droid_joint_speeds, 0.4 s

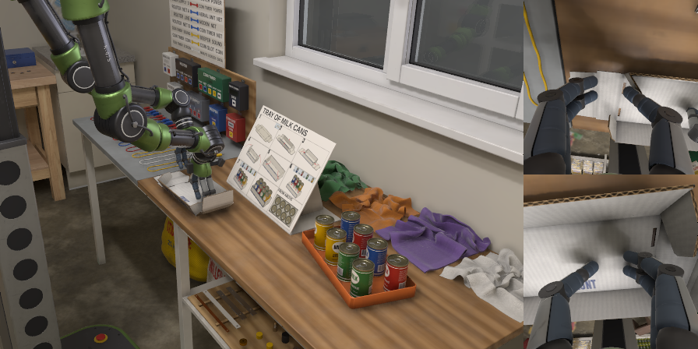R joints -10 5 66 42 -65 90, 463 -90 819, 1 -2 -100, -10 -99 2, 34, tips 0 -26 145, 12 26 146, -12 25 146. L joints -8 17 56 38 -75 81, 530 96 850, 1 5 -100, -10 -99 -5, 36, tips 0 26 145, 12 -26 147, -12 -26 147. Torso joints 816. Base. Camera -440 -1438 1638, 59 69 -41, 76 -65 1

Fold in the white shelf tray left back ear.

[0.00, 0.00, 0.00, 0.00, 0.00, 0.00, 0.48, 0.000, 0.000, 0.000, 0.000, 0.000, 0.000, 0.000, 0.003, 0.000, -0.02, -0.07, 0.30, -0.19, -0.55, -0.40, 0.70, 0.000, 0.003, 0.001, 0.000, 0.000, 0.000, 0.000, 0.000, 0.000, 0.000, 0.000, 0.000, 0.000]
